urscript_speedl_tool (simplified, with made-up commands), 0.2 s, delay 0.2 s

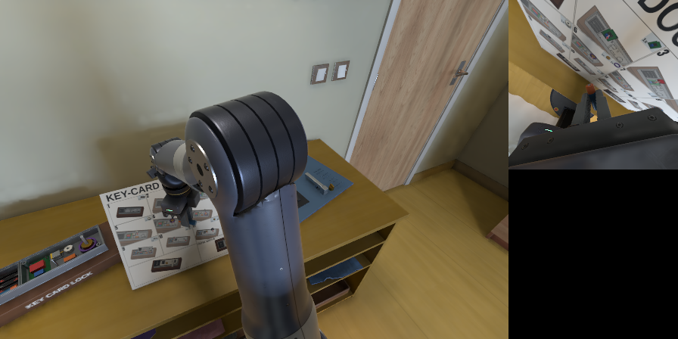R -188 534 429, -3 100 3, 21 -2 98, 13. Base. Camera 734, 0 64 77, 100 0 0

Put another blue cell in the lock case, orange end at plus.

speedl(in_tool([0.000, 0.000, 0.000, 0.00, 0.00, 0.00]), a=5)
rq_move(237)
set_base([0.025, 0.152, 0.00])
